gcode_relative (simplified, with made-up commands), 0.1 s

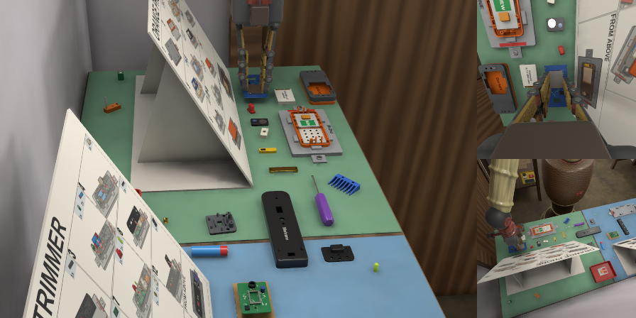R 400 -556 840, 0 1 -100, 97 -23 0, 25. Base. Camera 839 571 1418, -29 -80 -53, -94 33 2

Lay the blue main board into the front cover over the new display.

G91 G1 X-3.9 Y17.0 Z6.0 A0.0 B0.0 C0.0 S15.4
